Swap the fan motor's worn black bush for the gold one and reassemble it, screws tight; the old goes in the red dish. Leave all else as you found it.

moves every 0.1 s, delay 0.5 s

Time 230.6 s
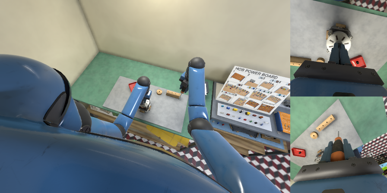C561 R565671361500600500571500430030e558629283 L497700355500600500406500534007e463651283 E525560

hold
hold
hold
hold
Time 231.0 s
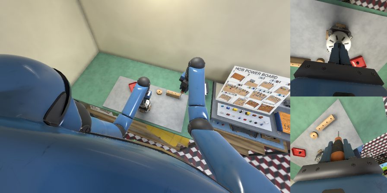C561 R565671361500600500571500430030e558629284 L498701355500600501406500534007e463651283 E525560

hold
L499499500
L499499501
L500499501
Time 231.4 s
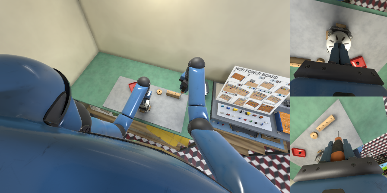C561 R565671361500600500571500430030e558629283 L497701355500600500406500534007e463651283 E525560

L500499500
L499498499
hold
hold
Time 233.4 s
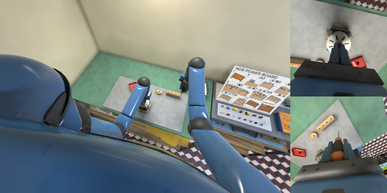C561 R565671361500600500571500430030e558629283 L498701355500600500406500534007e463651283 E525560

L500502499
L500502499
L500503499
L500503499
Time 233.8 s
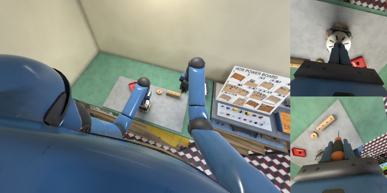C561 R565671361500600500571500430030e558629283 L497702355500600500406500534007e463651283 E525560

L500502500
L500501500
L500502500
L500502499
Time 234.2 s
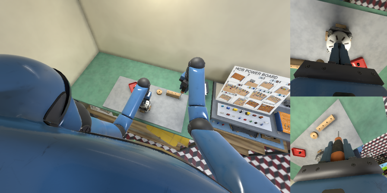C561 R565671361500600500571500430030e558629283 L497704355500600500406500534007e463651283 E525560

hold
hold
L500498500
hold
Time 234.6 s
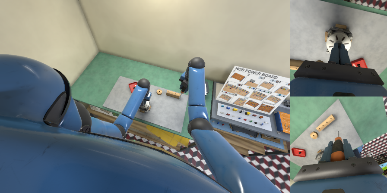C561 R565671361500600500571500430030e558629283 L498706355500600500406500534007e463651283 E525560

hold
hold
L500500500500500500523
hold
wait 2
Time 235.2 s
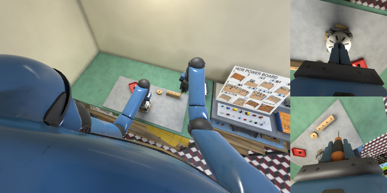C561 R565671361500600500571500430030e558629283 L498706355500600500406500534007e463651283 E525560

hold
hold
L500499499500500500540
L500493499500500500540
L499485499500500500540
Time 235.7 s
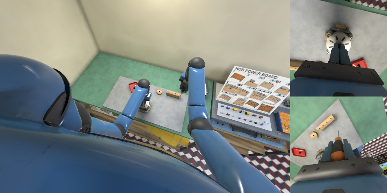C561 R565671361500600500571500430030e558629284 L498706355500600500406500534007e463651283 E525560

L499477499500500500535
L500472500
L500473500
L500479500
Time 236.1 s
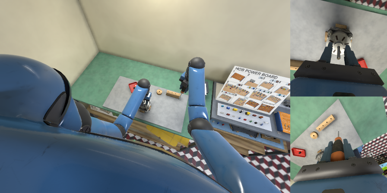C561 R565671361500600500571500430030e558629283 L498706355500600500406500534044e463651283 E525560

L500488500
L500495499
hold
hold
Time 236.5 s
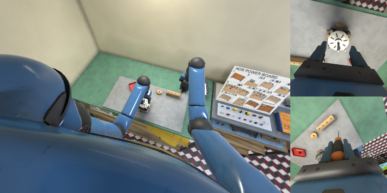C561 R565671361500600500571500430030e558629283 L497697355500600500406500534073e463651284 E525560

hold
hold
R489499498500501500500 L488500503
R476499496500502500500 L475500505
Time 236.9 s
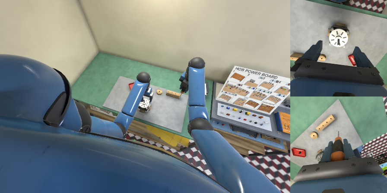C561 R565671361500600500571500430030e558629283 L497691355500600500406500534094e464651285 E525560

R463500494500502500500 L463499507
R454499493500503500500 L454499509
R450499493499503501500 L448499510
R449499492499503501500 L447499511499499501500
R448499492499504500500 L447499511
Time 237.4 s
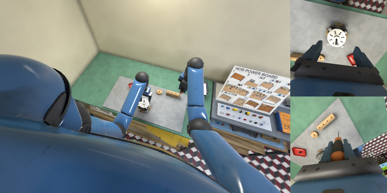C561 R563671361499600500570500429030e557629283 L495691356500600500406500534094e463651285 E525560

R448499492499504500500 L447499511
R449499491499504500500 L447499511
R448498490499504500500 L447498511501500500500
R448498491499503500500 L450498511
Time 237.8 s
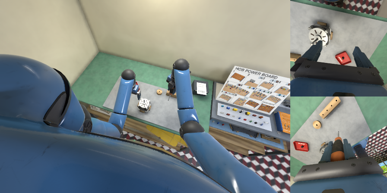C561 R542671358499600499567500426030e550631281 L474690360501600500406501534094e460651284 E525560

R449498492500503500500 L455499510
R452499494501504500500 L465499507
R457499496502503500500 L476499505
R467499498502502500500 L488499503
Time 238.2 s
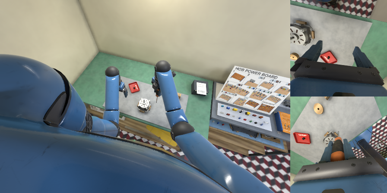C561 R518671354500600498562498422030e539631280 L450690365500600499406501533094e455650287 E525560

R478499498502502500500
R489499499
hold
hold
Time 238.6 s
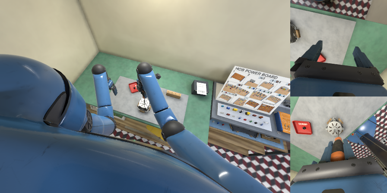C561 R496671351500600498558498419030e529628280 L433690369501600500406501533094e451649293 E525560

hold
hold
hold
R500503500
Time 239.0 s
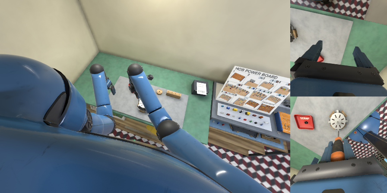C561 R488670350500600500556500417030e524625280 L430690369500600500406500533094e450649294 E525560

R500507500
R500508500
R500508500
R500508500
R500507500
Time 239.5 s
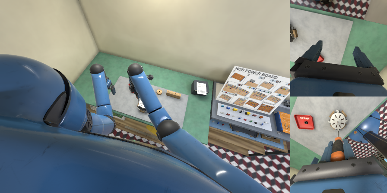C561 R488670350500600500556500417030e524625280 L430690369500600500406500533094e450649294 E525560

R500505499
hold
hold
hold
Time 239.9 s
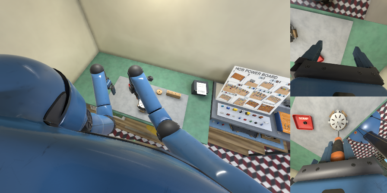C561 R488674350500600500556500417030e524625280 L430690369500600500406500533094e450649294 E525560

R500503500500523500500
R500503500500546500500
R500502499500554500500
R499502499500555500500
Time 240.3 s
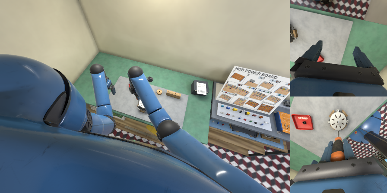C560 R488675351500600500556500417030e524626280 L430690369500600500406500533094e450649294 E525560

R499502499500555500500
R499502500500554500500
R500502500500555500500
R500502500500555500500
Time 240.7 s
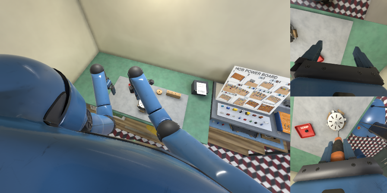C561 R487675351500600500525500403030e524626280 L430690369500600500406500533094e450649294 E525560

R500502500500555500500
R500502500500552500500
R500502500500540500500
R500502499500526500500
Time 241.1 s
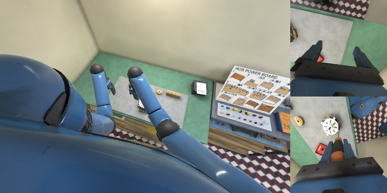C561 R487676351500600500446500416030e523625280 L430690369500600500406500533094e450649294 E525560

R500502499500519500500
R500502500500518500500
R500502500500519500500
R500502500500519500500
